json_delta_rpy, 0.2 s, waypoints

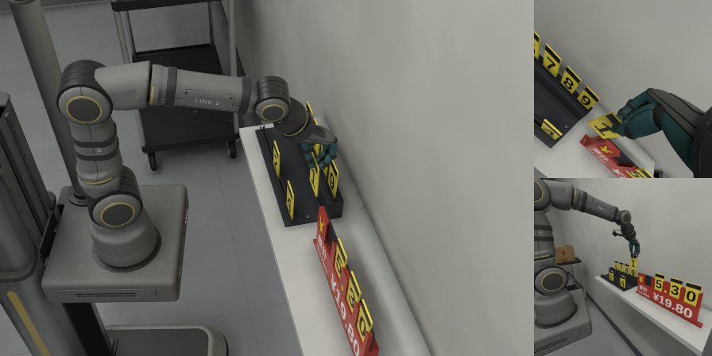R 469 54 235, -4 0 -100, 97 23 -4, 0, tips 13 31 105, 18 44 103, 4 44 104. Base. Camera 356 -789 1057, 1 70 -72, 100 -2 0

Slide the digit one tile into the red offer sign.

{"arm": {"position": {"x": 21.4, "y": -70.7, "z": 1.9}, "rotation": {"roll": -0.3, "pitch": -0.1, "yaw": 0.1}, "thumb": {"thumb_x": -0.1, "thumb_y": 9.0, "thumb_z": -2.8}, "index": {"index_x": -0.4, "index_y": -4.0, "index_z": -1.8}, "middle": {"middle_x": 0.0, "middle_y": -3.6, "middle_z": -1.7}}, "base": {"forward": -0.1, "left": 0.0, "turn_left": 0.0}}
